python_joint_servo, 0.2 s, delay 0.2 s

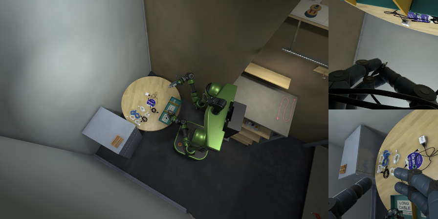R joints 42 4 127 96 -97 101, 494 -298 415, 70 46 -55, -1 -76 -65, 30, tips 0 -24 145, 12 23 146, -12 23 146. L joints -62 -12 90 -84 -62 15, 434 -113 149, 79 -61 -7, 59 78 -21, 0, tips 0 3 145, 12 -11 148, -12 -1 146. Torso joints 441. Base. Camera 243 548 1984, 13 -34 -93, -93 -38 1
right.servo_j([0.738, 0.077, 2.224, 1.683, -1.694, 1.761])
right.gripper.move(0.030)
right.move_thumb(0.000, -0.024, 0.145)
right.move_index(0.012, 0.023, 0.146)
right.move_middle(-0.012, 0.023, 0.146)
left.servo_j([-1.077, -0.209, 1.566, -1.473, -1.085, 0.266])
left.gripper.move(0.000)
left.move_thumb(0.000, 0.003, 0.145)
left.move_index(0.012, -0.011, 0.148)
left.move_middle(-0.012, -0.001, 0.146)
torso.move(0.441)
base.move(0.000, 0.000, 0.000)

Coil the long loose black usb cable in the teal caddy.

left.servo_j([-1.016, -0.188, 1.687, -1.112, -1.135, -0.267])
left.move_thumb(0.000, -0.003, 0.142)
left.move_index(0.012, -0.002, 0.144)
left.move_middle(-0.012, 0.003, 0.145)
